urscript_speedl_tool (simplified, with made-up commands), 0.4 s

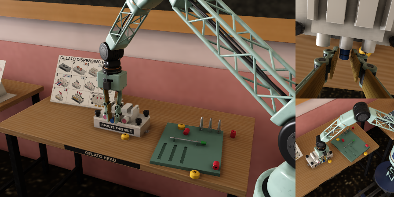R -159 663 1283, -1 100 -1, 93 0 -37, 31. Base. Camera 765, 1 40 92, 100 -2 0

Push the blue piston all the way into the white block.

speedl(in_tool([-0.046, -0.001, -0.001, 0.00, 0.00, 0.00]), a=5)
rq_move(210)
set_base([0.000, 0.000, 0.000])
